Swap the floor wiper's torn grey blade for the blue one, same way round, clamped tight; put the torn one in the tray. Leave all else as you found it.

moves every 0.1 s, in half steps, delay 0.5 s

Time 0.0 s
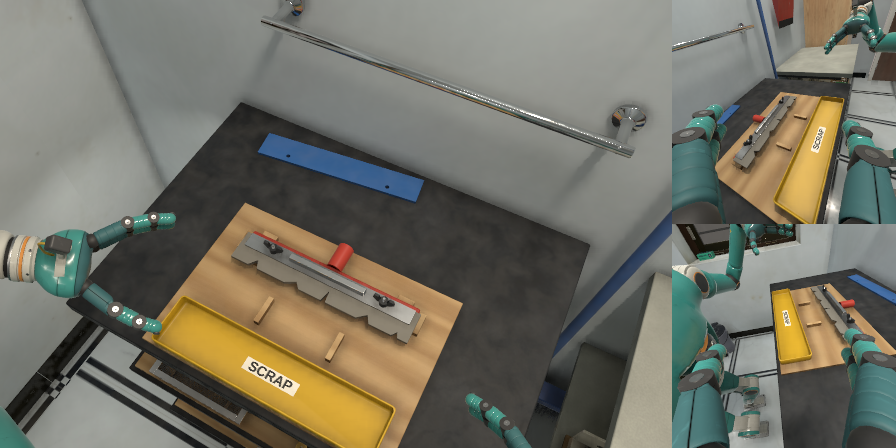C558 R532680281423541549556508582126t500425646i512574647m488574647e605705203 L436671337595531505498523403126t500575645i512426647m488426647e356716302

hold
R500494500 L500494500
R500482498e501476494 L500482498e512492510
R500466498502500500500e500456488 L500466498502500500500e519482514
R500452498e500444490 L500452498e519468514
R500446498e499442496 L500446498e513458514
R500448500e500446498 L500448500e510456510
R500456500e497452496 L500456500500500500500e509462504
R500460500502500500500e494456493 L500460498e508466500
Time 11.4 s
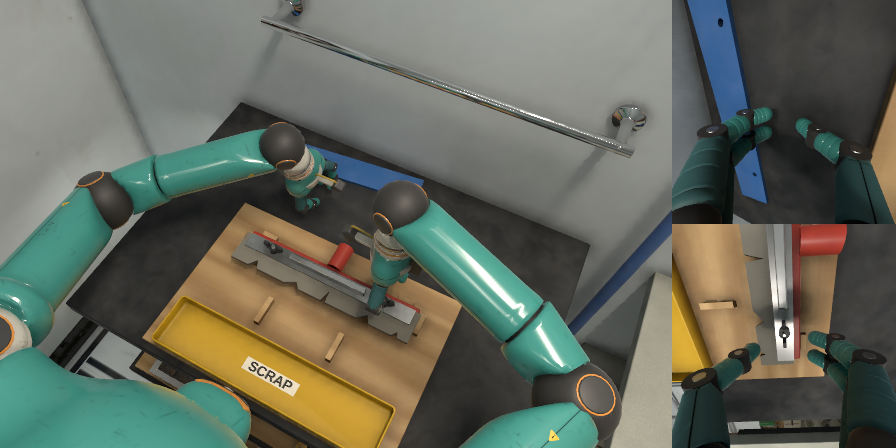C558 R517707349500600500548500588052t500465645i512534646m488534646e564661291 L488725410523593530452537420026t500522646i512479647m488479647e404684376

L504472520501474490500t500524500i500478500m500478500
L502484521501454481500t500515500e504512495
L502490524504446478500t500506500e503520494
L503490526504444478500e508516493
L503490526504444478500e511514492
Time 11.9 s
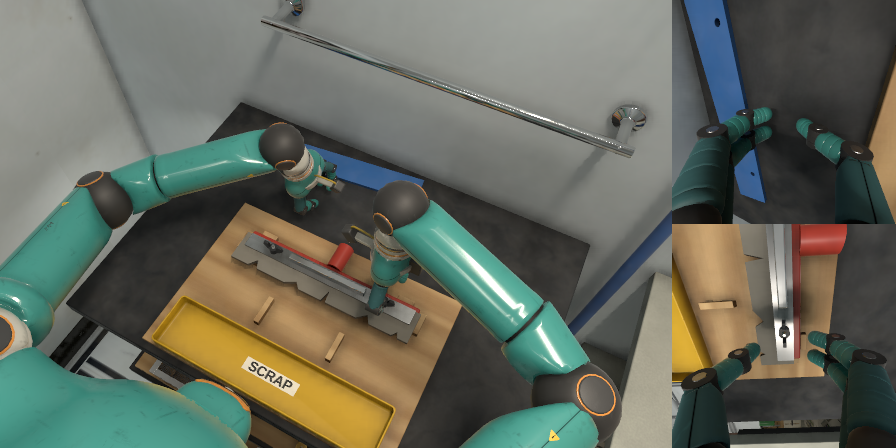C558 R518707349500600500548500588052t500465645i512534646m488534646e564661292 L488724410523593529453537420029t500524645i512478647m488478647e404684377

L503492526504444478500e516514491
L501494527504444478500e519512492
L501494527502444478500e519500497
L502490529504442478500e515476506
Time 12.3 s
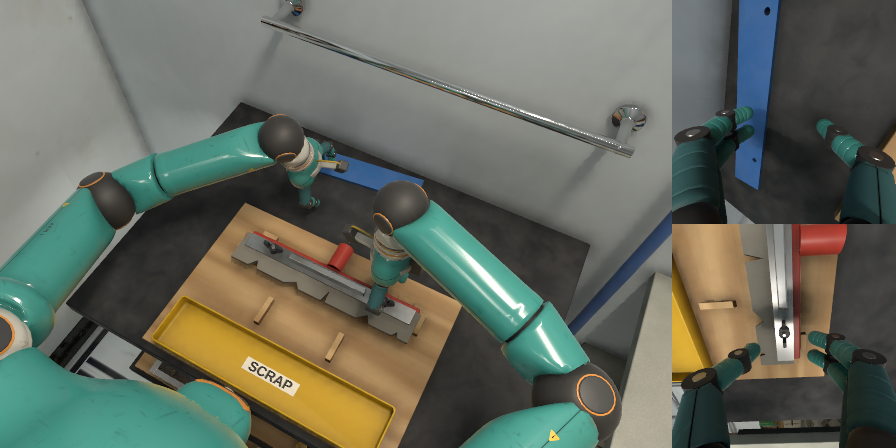C558 R517707349500600500547500588052t500465645i512534646m488534646e564661292 L489720415524590537481542411071t500546646i512458647m488458647e405685376

L504490528504442478500e516470509
L504490528504444478500e518468508
L504492528504446478500e522466506
L505492529504446478500e527468504
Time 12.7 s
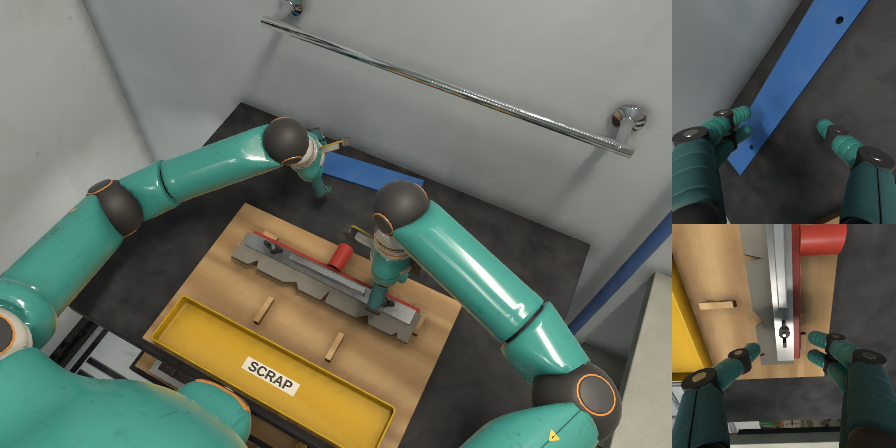C558 R518707349500600500548500588052t500465645i512534646m488534646e564661292 L490718421521585548526542413072t500546646i512456647m488456647e408687374

L505502529501450481500e531474499
L507508535501464486500e534482495
L508510541501476490500e533482494
L509518538502480492500e535482493
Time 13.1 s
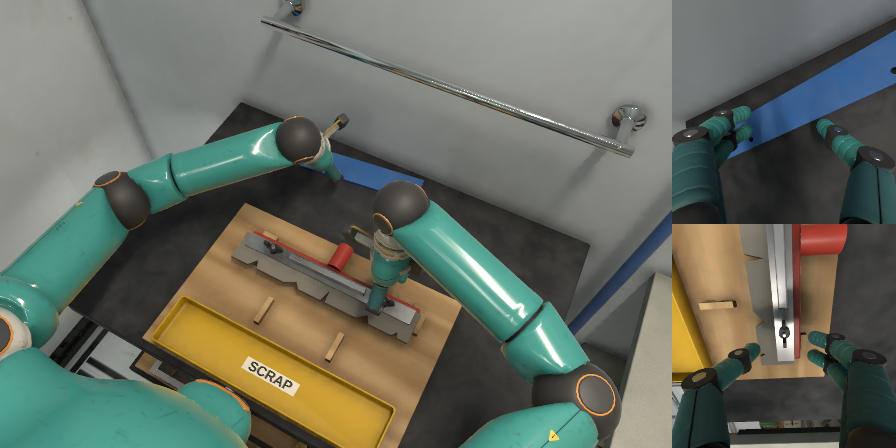C558 R517707349500600500548500588052t500465645i512534646m488534646e564661292 L490716427513582556565536433072t500546646i512456647m488456647e412682376

L509520534501482493500
L508518523502490495500
L504518512501496497500
L500518504
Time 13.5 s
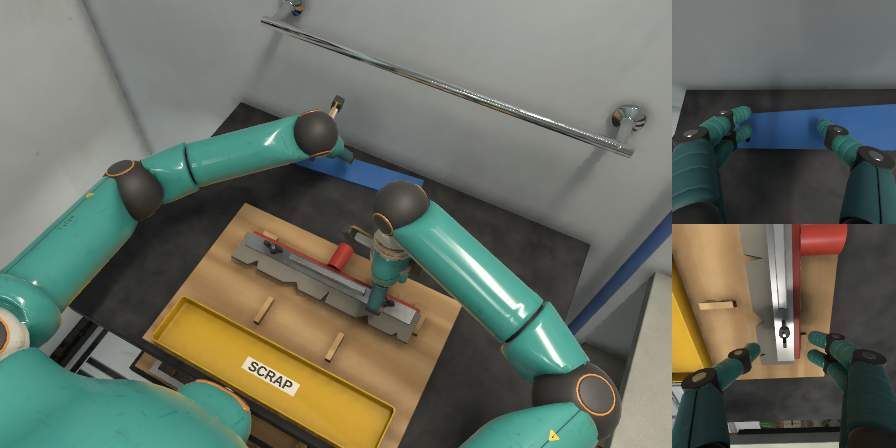C558 R518707349500600500547500588052t500465645i512534646m488534646e564661292 L491716434504580560588526461072t500546646i512456647m488456647e418676376

L499516503
L501516502e500496500
L501516502e501492502
hold
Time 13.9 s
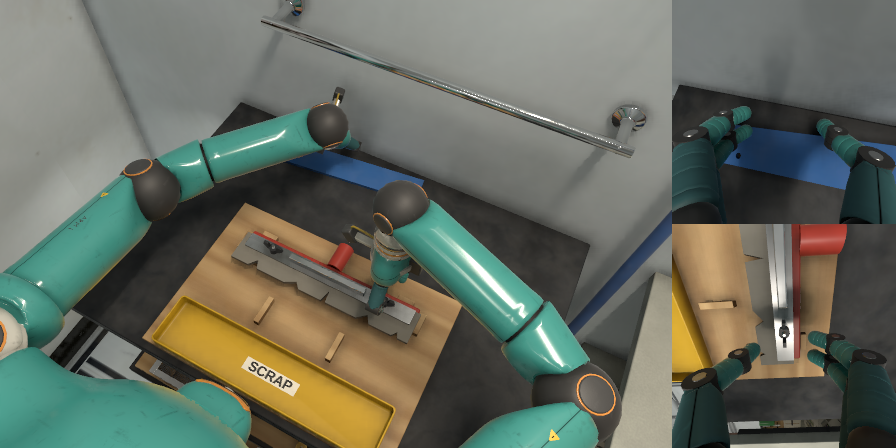C558 R518707349500600500548500588052t500465645i512534646m488534646e564661292 L493719442500579561594521472072t500546646i512456647m488456647e425674374

hold
L500500500
hold
L499502498
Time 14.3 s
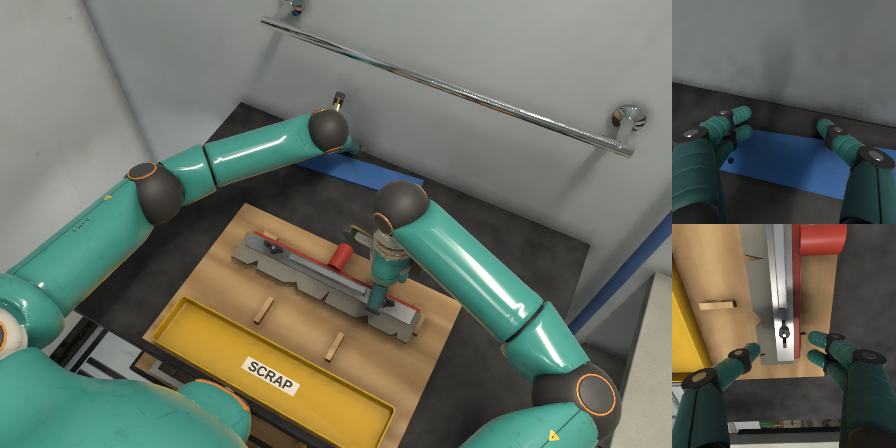C558 R517707349500600500547500588052t500465645i512534646m488534646e564661292 L493723442500579561594521473072t500546646i512456647m488456647e426674373

L496502493
L492502486
L488502477496500502500
L484500470494500501500
L482500467492498502500t500499500
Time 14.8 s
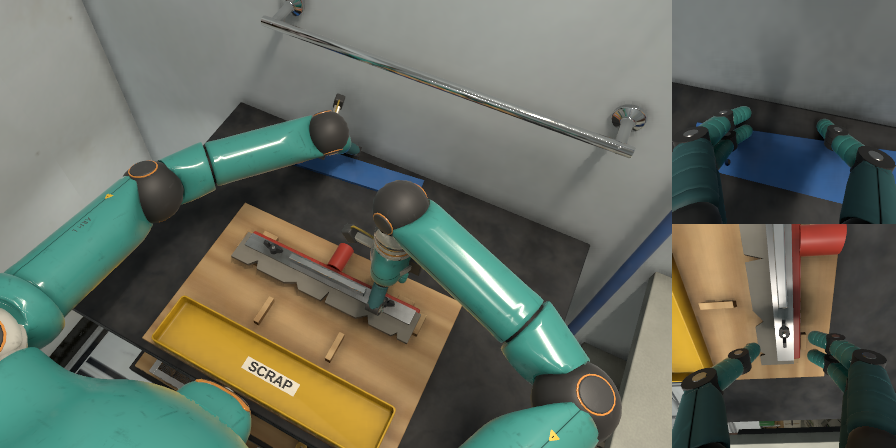C558 R518707349500600500547500588052t500465645i512534646m488534646e564661292 L493724442500579561594521473072t500546646i512456647m488456647e426674373

L482500467493498504500
L482500467493498504500
L481500465494498501500
L481500465494498501500
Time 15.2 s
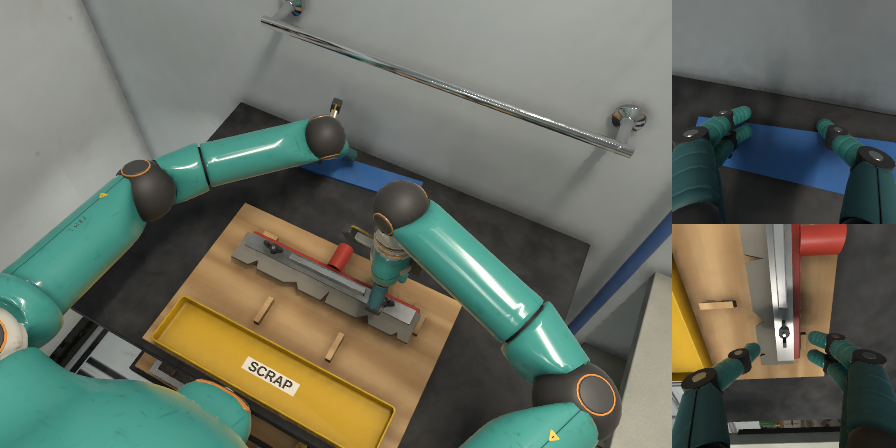C558 R518707349500600500548500588052t500465645i512534646m488534646e564661292 L491724439500580560594521472072t500546646i512456647m488456647e423675375

L481500465492500502500
L482498467493500504500
L482500467493498504500
L482500467492498502500
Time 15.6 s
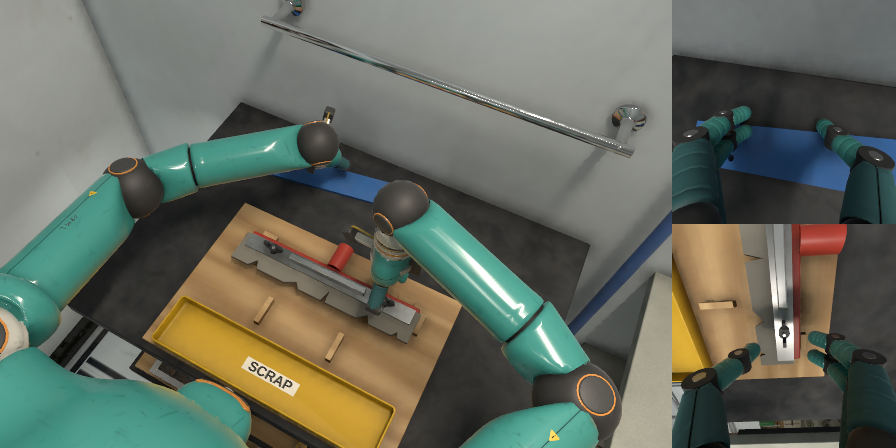C558 R518707349500600500548500588052t500465645i512534646m488534646e564661292 L487724431498583556594521473072t500545646i512456647m488456647e418675376

L483500468494498501500
L490500481496500502500
hold
hold
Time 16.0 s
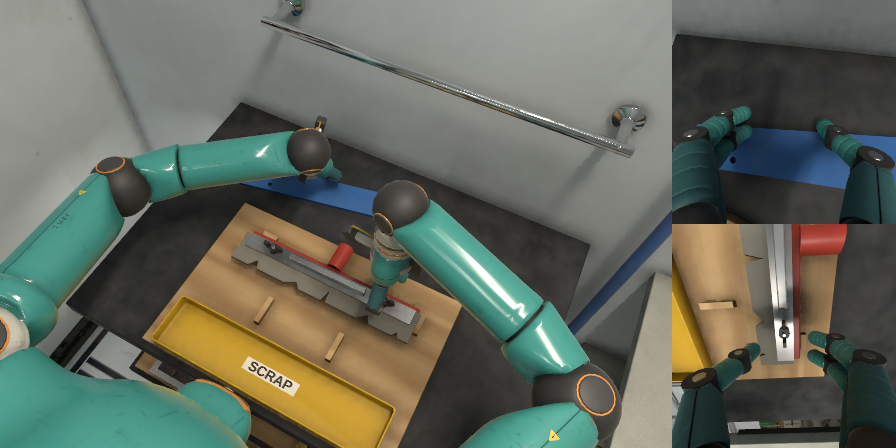C558 R518707349500600500548500588052t500465645i512534646m488534646e564661292 L483724424496585552594521472072t500545646i512456647m488456647e413676377

Lt500500499
L500498500t500496500i500504500m500504500
L504484503t500495500i500505500m500505500
L505470504498502501500t500495500i500505500m500505500
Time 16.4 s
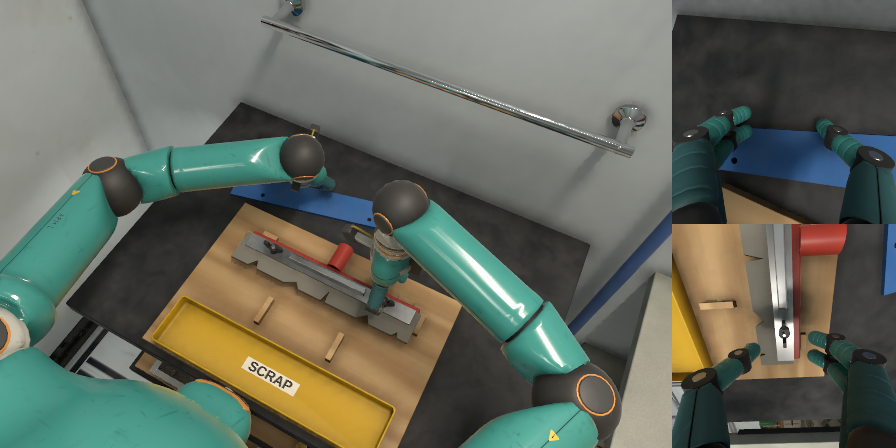C558 R517707349500600500548500588052t500465645i512534646m488534646e564661292 L480724418495587549594521472072t500545646i512456647m488456647e409677378

L501462493496520505500t500495500i500505500m500505500
L495462478489540508500t500495500i500505500m500505500
L492458468486552512500t500497500i500502500m500502500e469480510
L492456464484556513500t500488498i500509499m500509499
R500500500 L491462457484560513500t500496500i500504500m500504500
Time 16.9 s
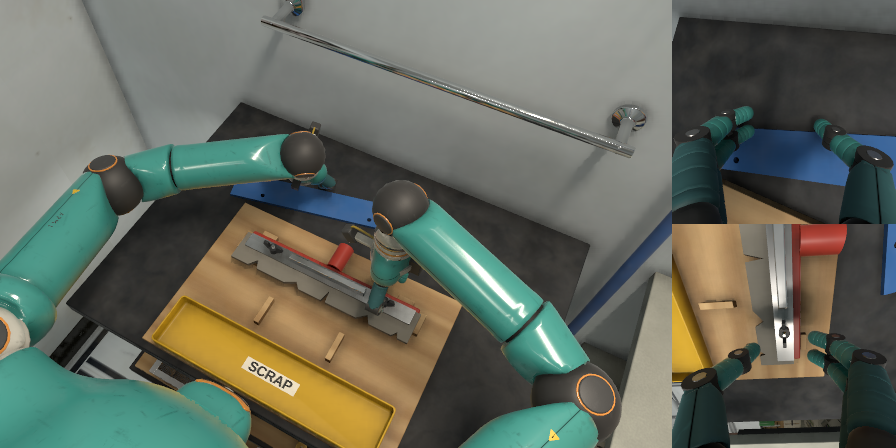C558 R517707349500600500548500588052t500465645i512534646m488534646e564661292 L480722419495587549594521472065t500542645i512460647m488460647e410676378

L490464456484560513500t500488498i500510499m500510499
L486472453483560516500t500504501i500498500m500498500
L487478450483560516500t500505501
L486486449483560514500
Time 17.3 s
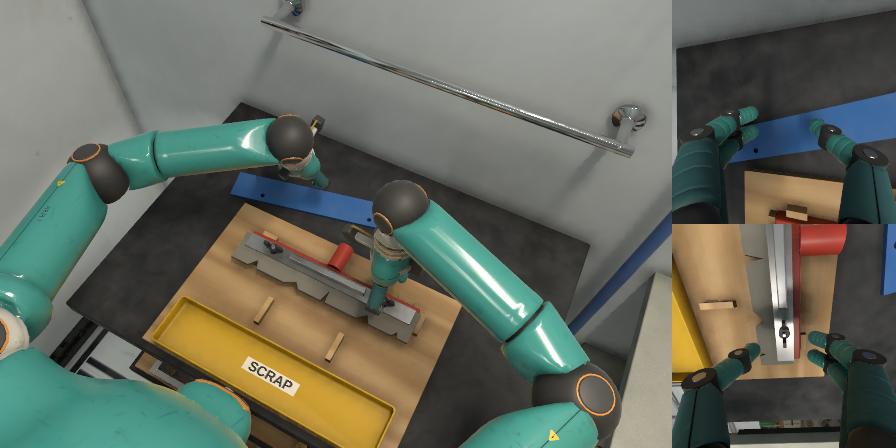C558 R517707349500600500547500588052t500465645i512534646m488534646e564661292 L479714413502590543579524444056t500537645i512464647m488464647e406671380

L486492444483558514500
L484500441484558513500
L482504437484560513500
L480506438483560516500
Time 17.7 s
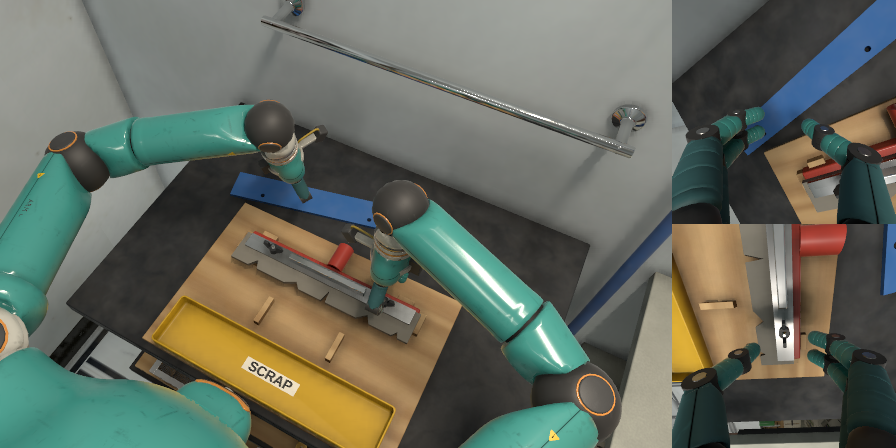C558 R517707349500600500548500588052t500465645i512534646m488534646e564661292 L477707403509595530544523413043t500530645i512470646m488470646e399666381

L483504439485558515500e500484500
L487504446486552512500e503480501
L489504458488544511500
L493506474490526507500
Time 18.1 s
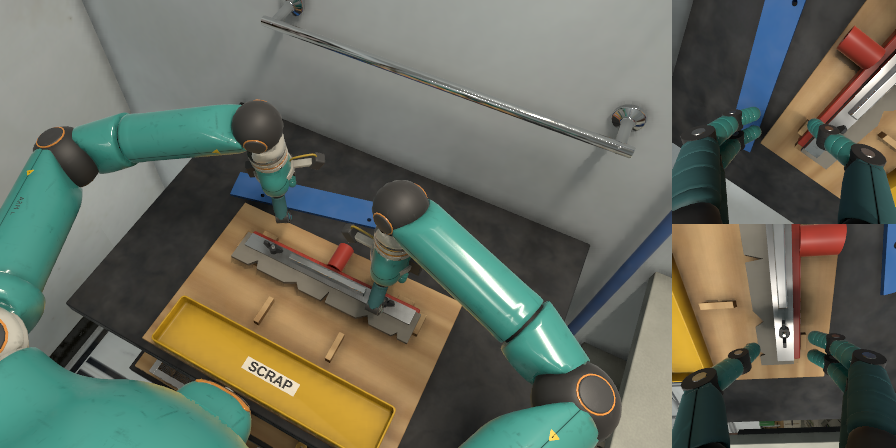C558 R517707349500600500548500588052t500465645i512534646m488534646e564661292 L474706390509599515500515401052t500535646i512466646m488466646e396664382

L498500488
hold
L499500498500500500500
hold
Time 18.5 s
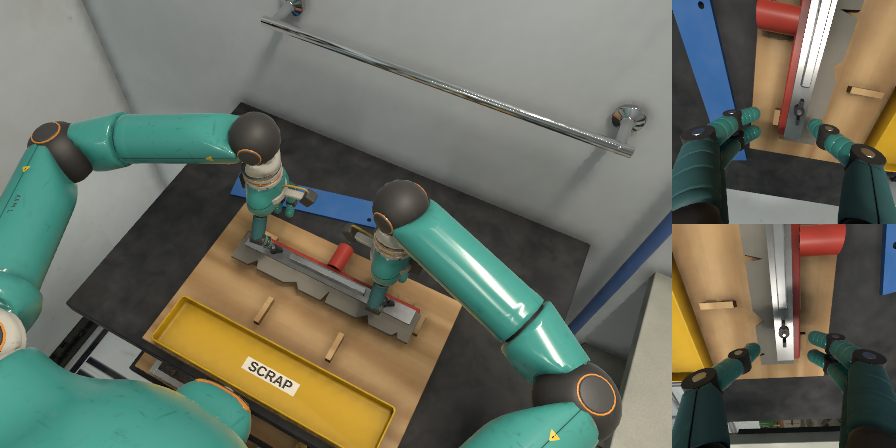C558 R517707349500600500548500588052t500465645i512534646m488534646e564660292 L470707378502600503460503409052t500535646i512466646m488466646e395661382

hold
hold
R511506508505500509500 L505506522497500495500
R521514514510500518500 L510510547493500488500
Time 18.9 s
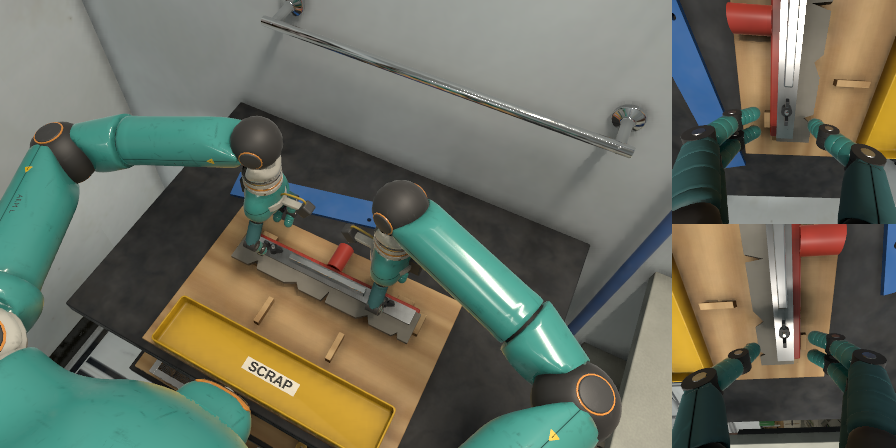C558 R517707349500600500547500588052t500465645i512534646m488534646e564661292 L469707375500600500453500412052t500535646i512466646m488466646e396662382

R523518513510500518500 L511514558491500484500
R516520509507500512500 L512516555491500484500
R509522504504500507500 L507520537496500488500
R503522501 L501526515
R499520498 L502528504
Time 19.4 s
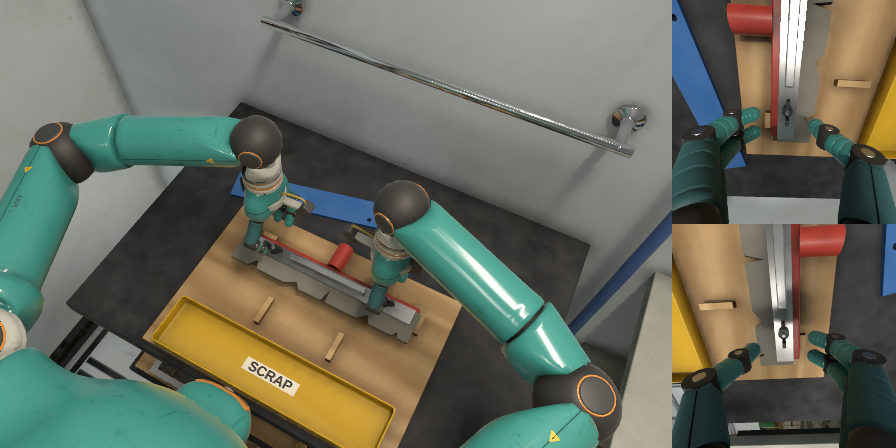C558 R518707350498600502547500588052t500465645i512534646m488534646e564661290 L469707377501600499452500412052t500535646i512466646m488466646e395662382

R501520502 L499526498
R514514509 L484518491
R527506517 L471506484
R525500530 L473500471
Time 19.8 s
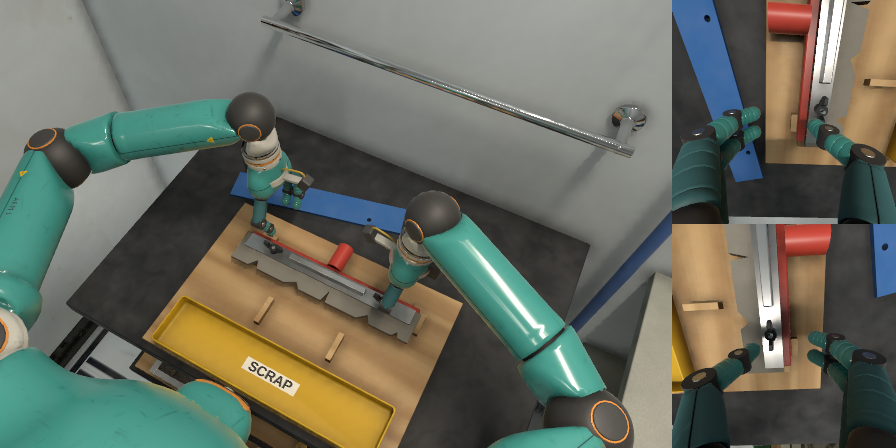C558 R522712352488599507547500588052t500465645i512534646m488534646e567665285 L472711387512599493452499412052t500535646i512466646m488466646e392665382

R514498538500500500500 L486500462t500502500
R494498540 L506500460
R478500535t500504500 L523500467t500503500
R464500522 L536500478
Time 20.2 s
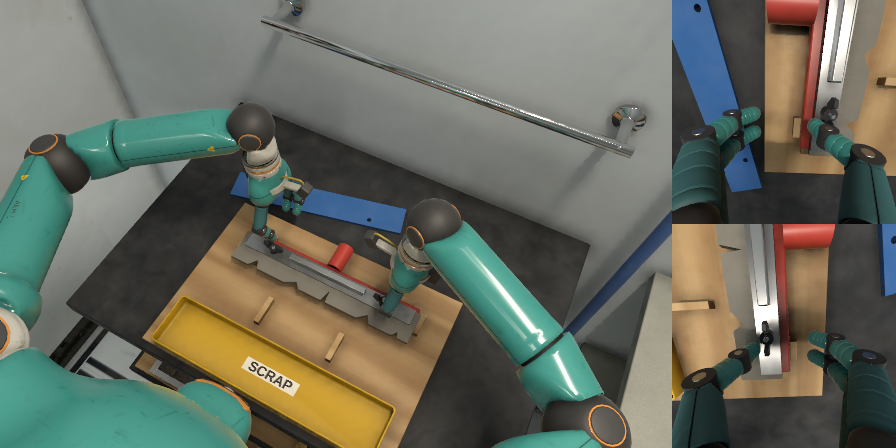C558 R523716353488599507547500588052t500465645i512534646m488534646e567667285 L471716387512599494452500412051t500535646i512466646m488466646e390668381

R459500504t500503500 L541498496
R462498484 L537498514t500501500
R470500471t500499500 L529500528
R488500461t500497500 L511500537t500498500
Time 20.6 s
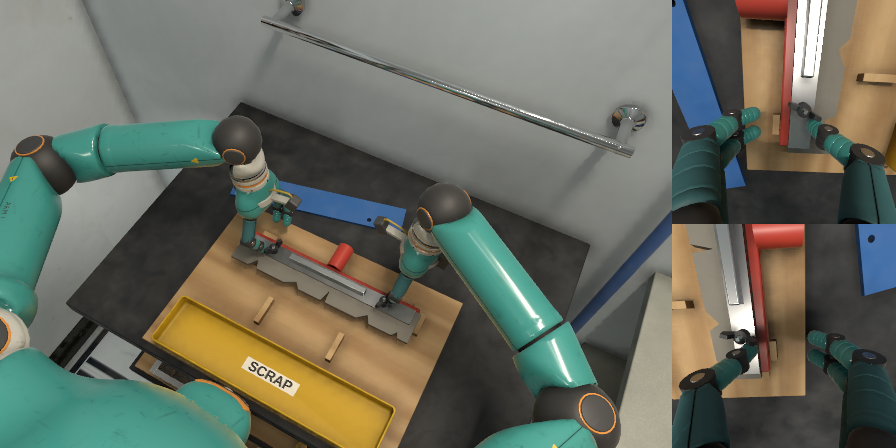C558 R526716360488599506547500588055t500462646i512534646m488534646e565667289 L468716380512599494452500412050t500534645i512466646m488466646e387668381

R505502459t500496500 L495500541t500496500
R522502465t500495500 L476500536
R534500479e522490470 L461500525500500500500t500495499
R540500499t500497500 L456500503
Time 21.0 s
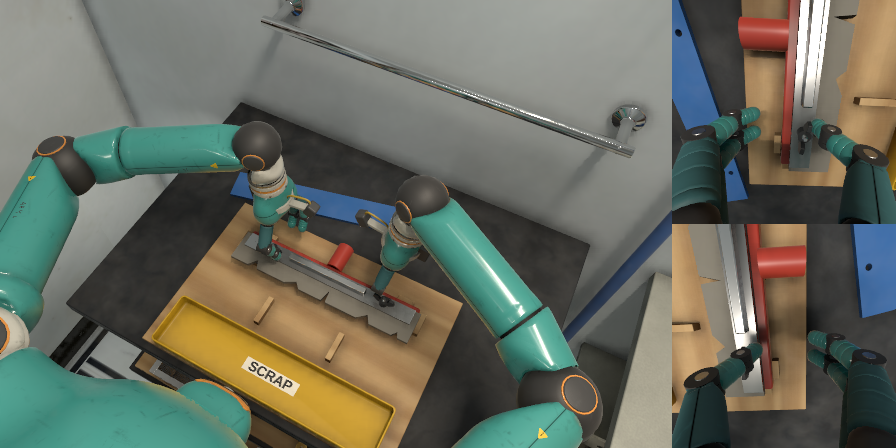C558 R518716361488599507547500588049t500468645i512534646m488534646e562668293 L475716379512599493452500412055t500538646i512466646m488466646e395668381

R538498516 L458502486t500499500
R527498529 L471500472
R512500539t500502500 L486502462t500502501
R494500540 L508500459t500504501
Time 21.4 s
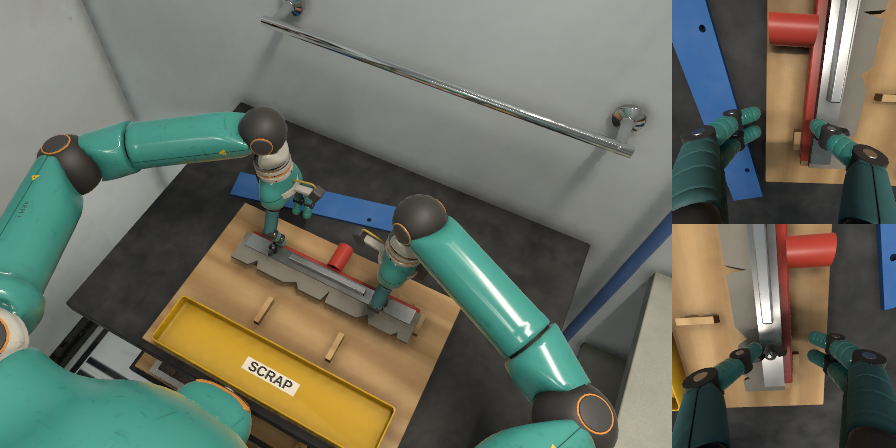C558 R518716353488599507548500588051t500466645i512534646m488534646e566668287 L476716386512599494453500412054t500537646i512466646m488466646e395668381

R478498535t500505500 L523500467
R463498520 L537500480t500504500
R457500505t500504500 L543500495t500504500
R460500485 L537498514
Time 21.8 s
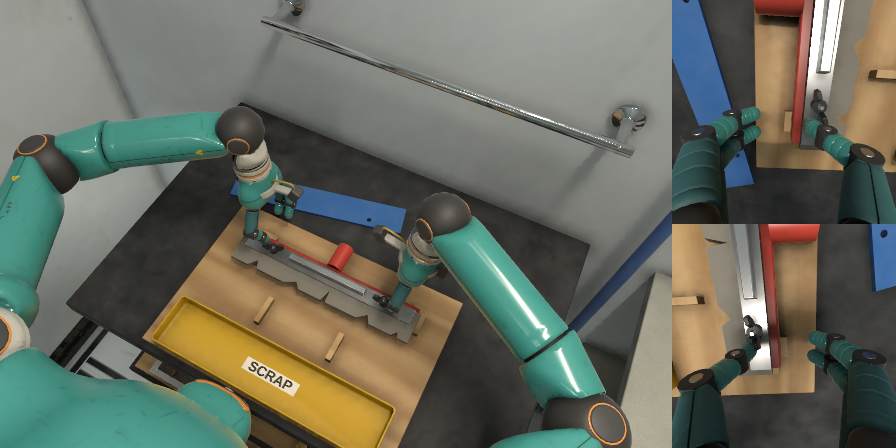C558 R526715356488599507548500588056t500461645i512534646m488534646e567667286 L467716384512599494453500412048t500532645i512466646m488466646e387668381

R469500469 L527498529
R487500459t500497501 L511498537t500498500
R505500459 L494500540t500496500
R523502467t500496501 L478500535t500495500
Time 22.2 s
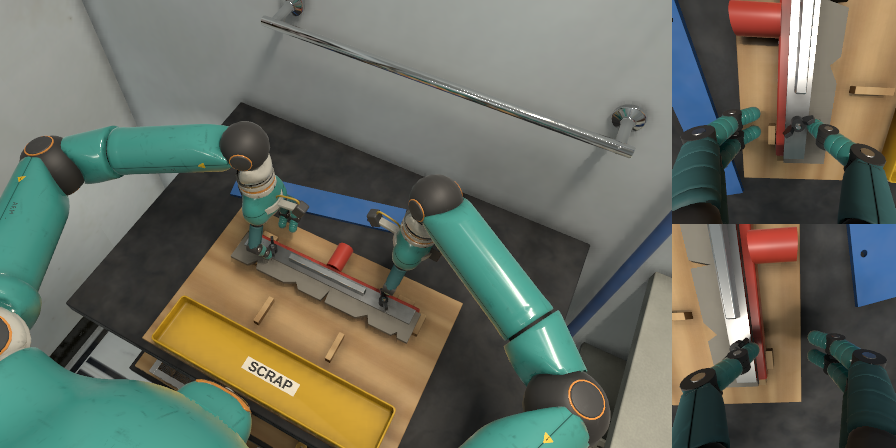C558 R523715362488599506547500588052t500465645i512534646m488534646e563667292 L471716378512599493452500412052t500535646i512466646m488466646e390668381

R532502480t500496500 L466500525t500495500
R524500489t500497500 L471500513t500496500
hold
hold
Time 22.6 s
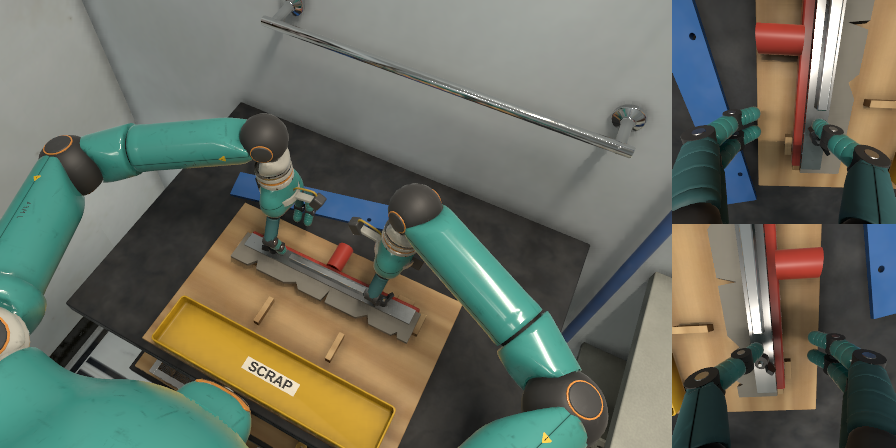C558 R516715357488599507547500588049t500468645i512534646m488534646e563668291 L477716382512599493452499412057t500540646i512466646m488466646e396668381

Lt500501500
R502500504t500501500 L497502499t500502500
R516500509 L485502492
R528498519t500502499 L470500482t500503500
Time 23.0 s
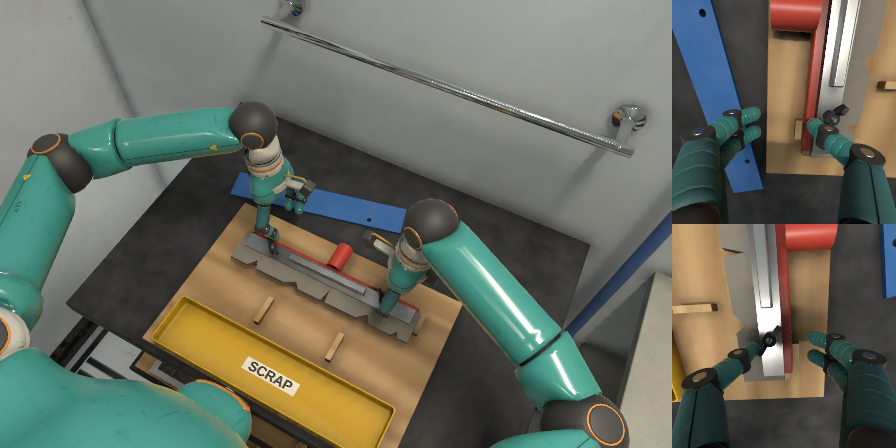C558 R521715352488599507548500588054t500463646i512534646m488534646e567668285 L472715388512599493453500412050t500534646i512466646m488466646e392667381

R526498531t500503499 L473500471
R512500539t500504499 L488500461t500504500
R494500540 L508500459t500504500
R477500533t500505499 L523500467t500504500
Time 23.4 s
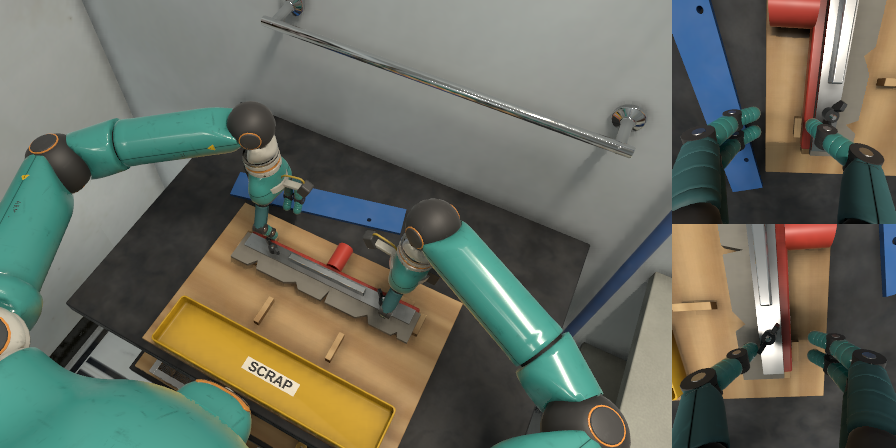C558 R522715352488599507547500588055t500462646i512534646m488534646e567668285 L472715387512599493452500412049t500533646i512466646m488466646e391667381

R463500520e482494526 L537500480
R459500504t500503500 L541500496t500503500
R462498484 L538500516t500501500
R471502468t500499501 L528500530t500499500
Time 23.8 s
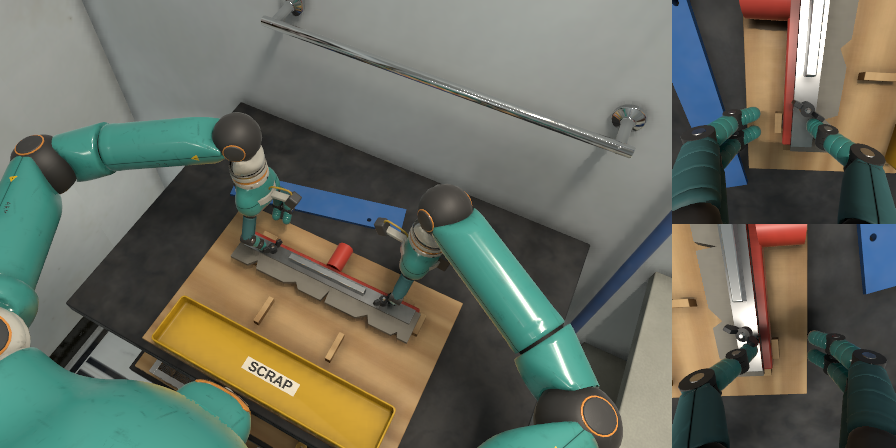C558 R526715359488599506547500588055t500462645i512534646m488534646e566667287 L467715381512599493452500412051t500534645i512466646m488466646e386668381

R490502460t500497501 L511498537t500497500
R508502459t500495501 L494500540t500496500
R525500466t500494501 L475498534t500495500
R537500480 L462500523t500494500
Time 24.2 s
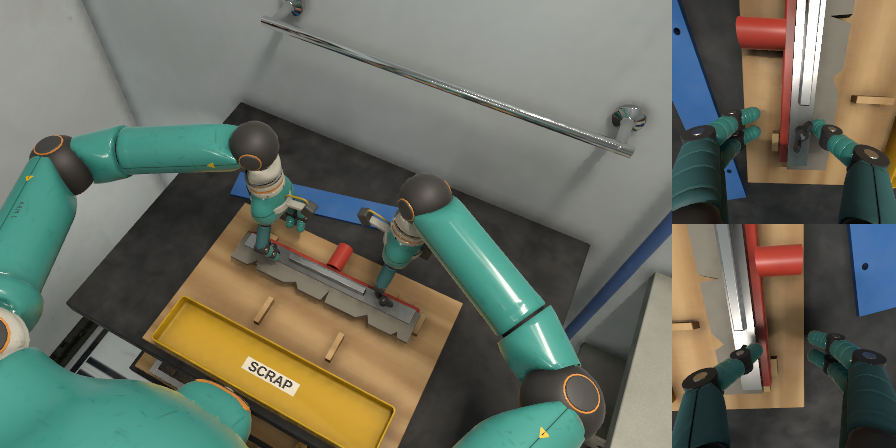C558 R519715362488599507547500588048t500468644i512534646m488534646e562666293 L474716378512599493452500412056t500539645i512466646m488466646e393668381

R540500499t500496500 L457500505
R536500517 L458502486
R526500531 L470502471
R510498540t500502500 L488502461t500502500
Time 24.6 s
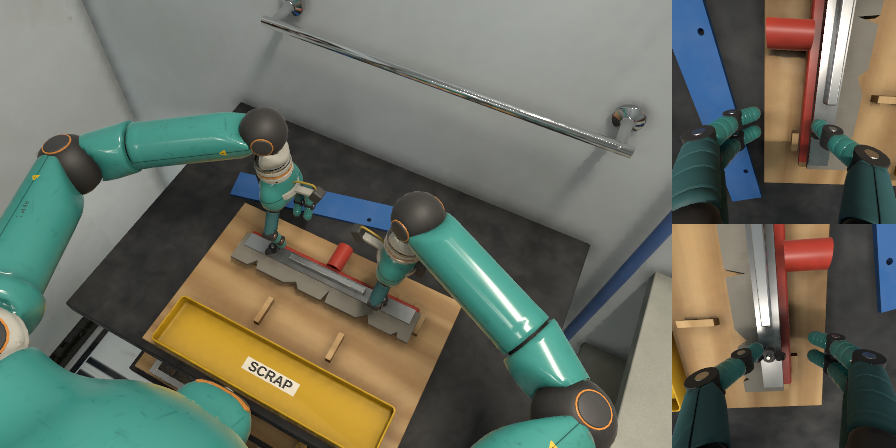C558 R518715354488599507547500588050t500467645i512534646m488534646e565667289 L476715385512599493452500412055t500539646i512466646m488466646e396668381

R491498539t500504500 L509500461t500503500
R477498533t500505500 L523500467t500504500
R461500521t500506500 L537500480t500504500
R457500505 L541498496t500504500
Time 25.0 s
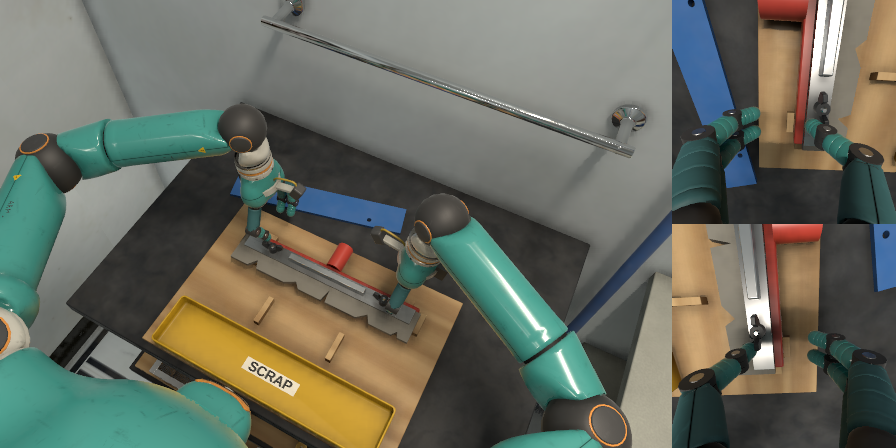C558 R525715355488599507548500588056t500460646i512534646m488534646e567667285 L468715385512599494453500412049t500532645i512466646m488466646e388667381

R460500485t500501500 L538498516
R471500468 L528498530
R489502458t500497500 L511500537t500498500
R508502459t500496500 L494500540t500496500
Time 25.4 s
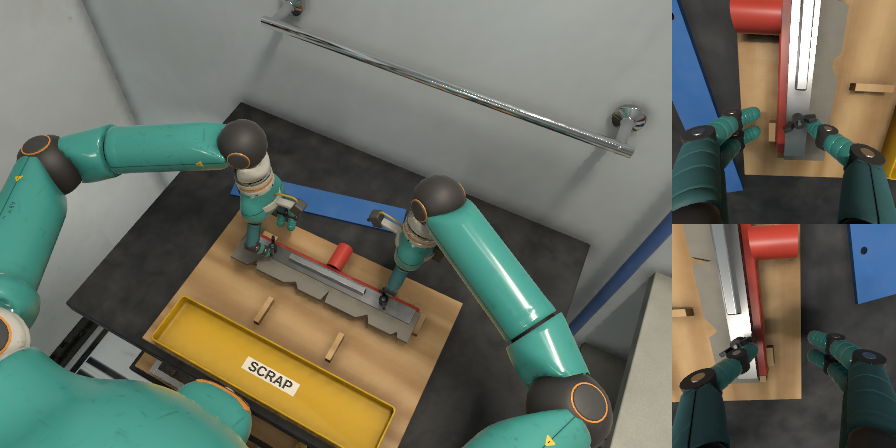C558 R524715362488599506547500588053t500464646i512534646m488534646e563667291 L470715378512599493452500412051t500534645i512466646m488466646e388668381

R524502469t500495500 L475500534t500495500
R535500481 L462500523t500495500
R538498500t500497500e513488482 L456500503t500496500
R536498517 L458502486t500499500
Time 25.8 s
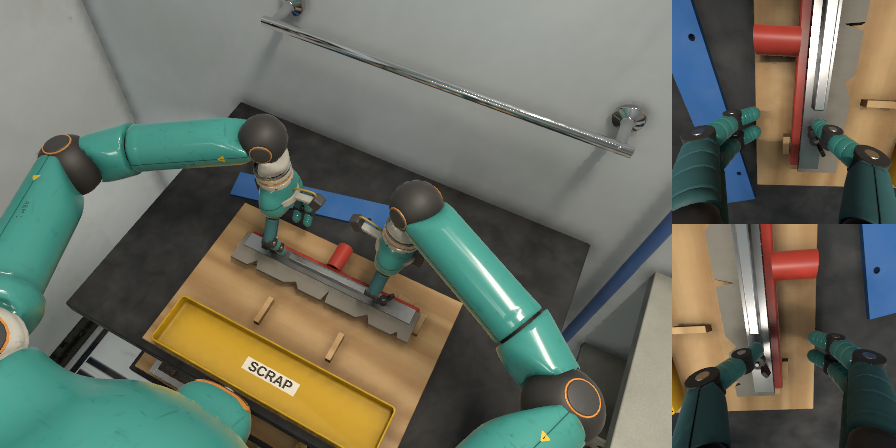C558 R516715358488599507547500588048t500469645i512534646m488534646e562668292 L477715382512599493452500412056t500540645i512466646m488466646e396668381

R526498531 L472502470
R511502537t500502500 L488502461t500502500
R491500539t500502500 L510498463t500502500
R477500533t500502500 L524498469t500502500
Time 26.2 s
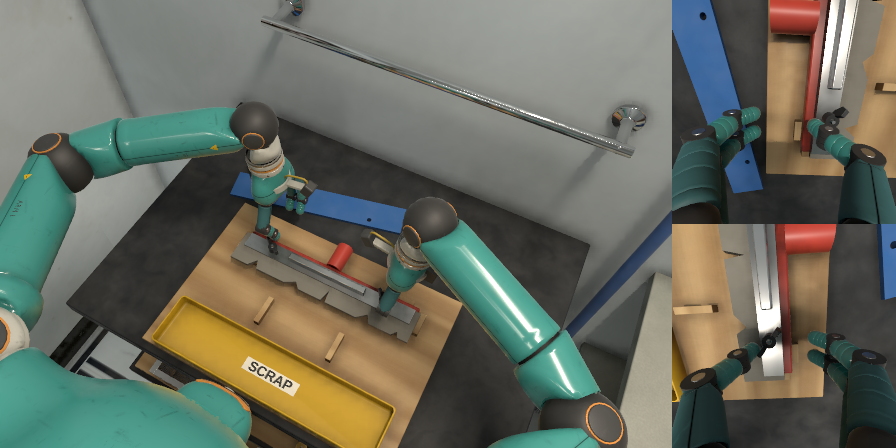C558 R522715352488599507548500588054t500463645i512534646m488534646e567668285 L472715387512599493453500412050t500534645i512466646m488466646e393667381

R464500517 L535500481
R462500502 L538502495
R474498498 L526500502
hold
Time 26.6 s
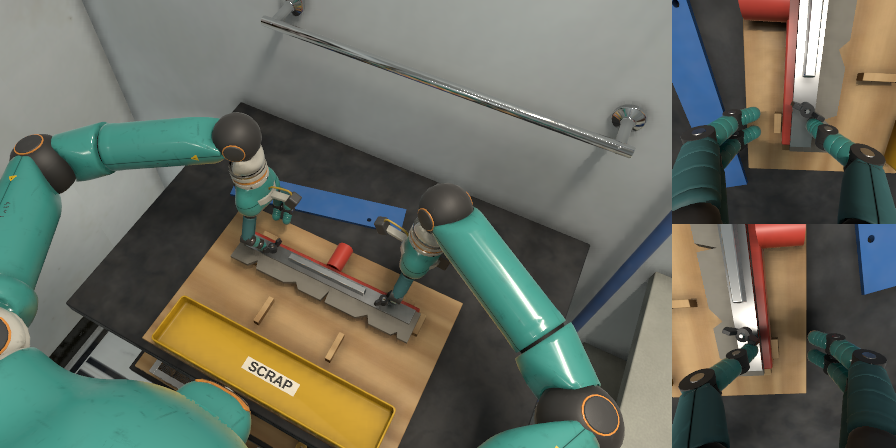C558 R526715359488599506548500588054t500463645i512534646m488534646e566666287 L467715381512599493452500412050t500534645i512466646m488466646e386667381

hold
L500500500
R502498499t500504500i500496500m500496500 L499498498t500496500i500504500m500504500
R509486500t500510500i500495500m500495500 L493492499t500495500
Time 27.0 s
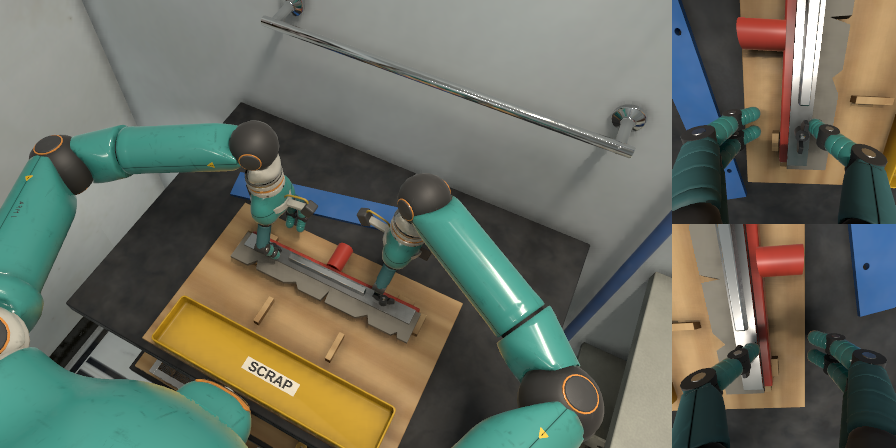C558 R519715362488599506547500588053t500464645i512534646m488534646e562667293 L474715378512599493452500412052t500535645i512466646m488466646e393668381

R513474495t500507500 L484484500i500504500m500504500
R503474476496500493500t500505500i500495500m500495500 L481476494503500505500t500495500i500504500m500504500
R490482451491500484500t500503500i500495500m500495500 L483476489506500511500t500495500i500504500m500504500
R482488446490500482500t500503500i500495500m500495500 L483482486509500516500t500495500i500504500m500504500
R485492456492500486500t500507498i500496499m500496499 L484488488510500518500t500499500i500500501m500500501
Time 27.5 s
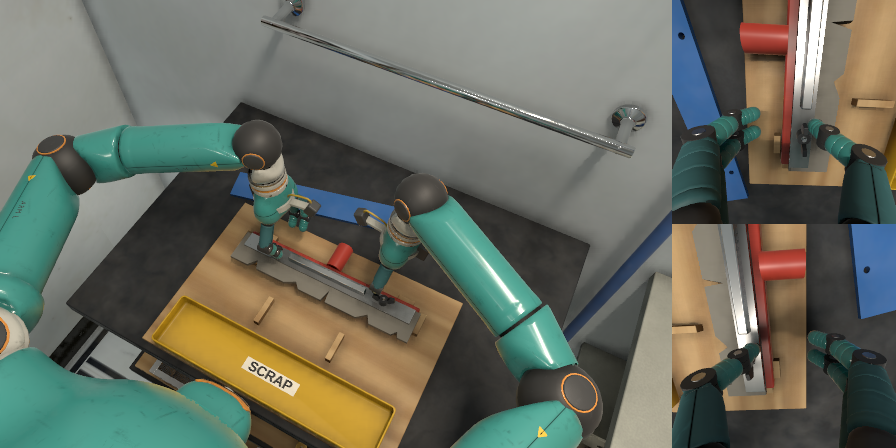C558 R519715362488599507547500588052t500465645i512534646m488534646e562667293 L475715378512599493452500412051t500535645i512467646m488467646e394668381

R492496473493500492500t500501500i500498500m500498500 L488494491507500512500t500494498i500505499m500505499
R497500486 L493496495t500499500i500502500m500502500
R497500495 L496498497t500495499i500504499m500504499
R499500498500500500500 Lt500502501i500499500m500499500
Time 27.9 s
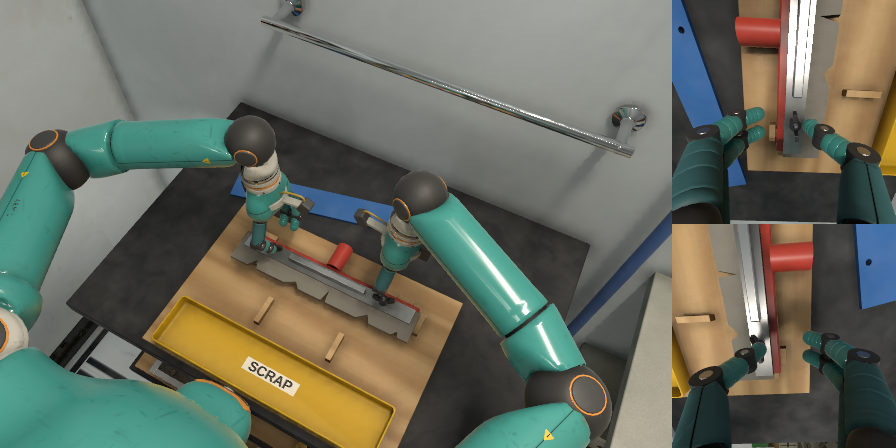C558 R519710357493600504547500588038t500472645i512528647m488528647e563664292 L471711376509600495452500412040t500529645i512472646m488472646e393665382

Li500500501m500500501
hold
hold
R498510501500488500500t500505500i500495500m500495500 L500510500500486500500t500496500i500505500m500505500
